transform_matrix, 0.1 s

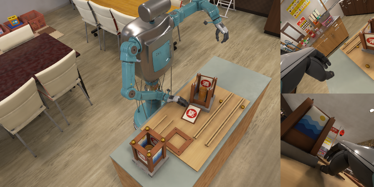R 427 -98 844, 78 26 -56, 60 -8 80, 24, tips 15 28 124, 21 67 125, 4 67 125. L 400 361 1155, 0 0 -100, -100 0 0, 20, tips 15 -29 124, 21 -64 125, 4 -65 126. Base. Camera 971 -1005 2101, -52 45 -73, 73 68 -10
right matrix: -0.166 0.600 0.783 0.427 0.961 -0.080 0.265 -0.098 0.221 0.796 -0.563 0.844; gripper: 0.024; thumb: 0.015 0.028 0.124; index: 0.021 0.067 0.125; middle: 0.004 0.067 0.125
left matrix: -0.001 -1.000 0.002 0.400 -1.000 0.001 -0.004 0.361 0.004 -0.002 -1.000 1.155; gripper: 0.020; thumb: 0.015 -0.029 0.124; index: 0.021 -0.064 0.125; middle: 0.004 -0.065 0.126
base: 0.000 0.000 0.000

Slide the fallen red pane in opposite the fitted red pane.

right matrix: -0.166 0.598 0.784 0.441 0.964 -0.070 0.258 -0.096 0.210 0.798 -0.565 0.843; thumb: 0.015 0.027 0.124; middle: 0.004 0.067 0.126
left matrix: -0.001 -1.000 0.001 0.401 -1.000 0.001 -0.004 0.361 0.004 -0.001 -1.000 1.154
